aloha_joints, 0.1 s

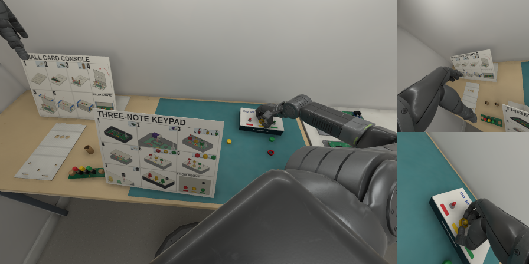R joints -45 63 29 96 60 -36 13, 308 -594 35, -1 0 -100, 96 -28 -1, 11, tips 18 28 106, 18 64 107, 6 43 71, -10 40 63, -21 39 56. L joints 88 1 -33 65 27 -108 31, 602 59 467, 0 0 -100, -100 0 0, 96, tips 15 12 123, 21 -106 124, 4 -106 125, -13 -107 122, -28 -104 102. Torso joints 361. Base. Head -35 52. Camera 55 -46 644, 50 -35 -79, -57 -82 0
[1.538, 0.017, -0.575, 1.137, 0.468, -1.893, 0.536, 1.00, 0.015, 0.012, 0.123, 0.021, -0.106, 0.124, 0.004, -0.106, 0.125, -0.013, -0.107, 0.122, -0.028, -0.104, 0.102, -0.794, 1.094, 0.503, 1.667, 1.052, -0.637, 0.224, 0.11, 0.018, 0.028, 0.106, 0.018, 0.064, 0.107, 0.006, 0.043, 0.071, -0.010, 0.040, 0.063, -0.021, 0.039, 0.056, 0.361, 0.000, 0.000, 0.000, -0.612, 0.912]

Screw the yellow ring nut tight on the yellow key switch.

[1.538, 0.018, -0.574, 1.138, 0.468, -1.894, 0.537, 1.00, 0.015, 0.012, 0.123, 0.021, -0.106, 0.124, 0.004, -0.106, 0.125, -0.013, -0.107, 0.122, -0.028, -0.104, 0.102, -0.635, 0.962, 0.465, 1.766, 0.630, -0.896, 0.718, 0.00, 0.017, 0.033, 0.104, 0.019, 0.057, 0.105, 0.006, 0.043, 0.069, -0.010, 0.040, 0.060, -0.020, 0.039, 0.054, 0.361, 0.000, 0.000, 0.000, -0.612, 0.912]
